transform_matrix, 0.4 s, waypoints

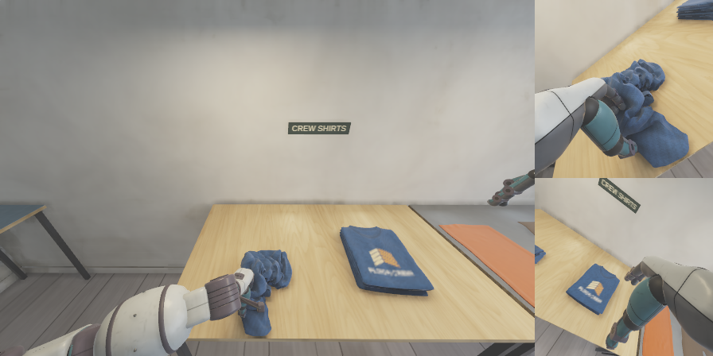R 439 -600 501, 0 0 -100, 100 0 0, 119, tips 21 -14 152, 30 130 154, 6 130 155. L 504 81 67, 0 -1 -100, -99 10 0, 76, tips 21 -9 153, 30 -106 155, 5 -106 155. Base. Head 0 28. Camera 130 0 769, 88 0 -47, 0 -100 0
right matrix: 0.000 1.000 0.000 0.439 1.000 0.000 0.003 -0.600 0.003 0.000 -1.000 0.501; gripper: 0.119; thumb: 0.021 -0.014 0.152; index: 0.030 0.130 0.154; middle: 0.006 0.130 0.155
left matrix: -0.100 -0.995 0.001 0.504 -0.995 0.100 -0.006 0.081 0.006 -0.002 -1.000 0.067; gripper: 0.076; thumb: 0.021 -0.009 0.153; index: 0.030 -0.106 0.155; middle: 0.005 -0.106 0.155
base: 0.000 0.000 0.000
head: 0.000 0.490

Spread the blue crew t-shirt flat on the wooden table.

right matrix: 0.000 1.000 0.000 0.440 1.000 0.000 0.003 -0.600 0.003 0.000 -1.000 0.501
left matrix: -0.101 -0.995 0.000 0.505 -0.995 0.100 -0.006 0.081 0.006 -0.001 -1.000 0.057; middle: 0.005 -0.107 0.155
head: 0.000 0.489
